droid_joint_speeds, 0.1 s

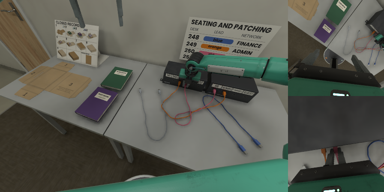R joints 92 51 -108 95 -105 69 -105, 659 -346 53, 23 -11 -97, -45 -89 0, 13. L joints 111 20 -74 81 -72 115 -113, 573 70 454, 0 0 -100, 0 -100 0, 110. Torso joints 544. Base. Camera 132 -11 583, 66 -8 -75, -12 -99 0

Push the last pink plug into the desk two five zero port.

[0.20, -0.05, -0.25, -0.10, 0.15, -0.12, -0.06, 1.00, 0.02, -0.02, 0.00, -0.05, 0.01, 0.02, -0.02, 0.00, -0.018, 0.000, 0.000, 0.00]
